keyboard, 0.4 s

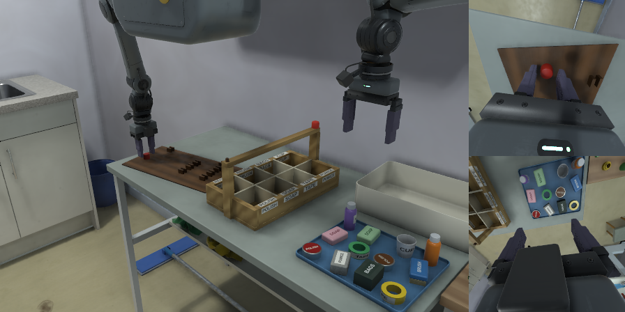R 290 329 870, 0 100 0, 67 0 -74, 94. L -365 633 1509, 0 100 0, 75 0 66, 40. Base. Camera 666, -1 40 92, 100 3 0

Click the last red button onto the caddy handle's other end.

L> f7 w1
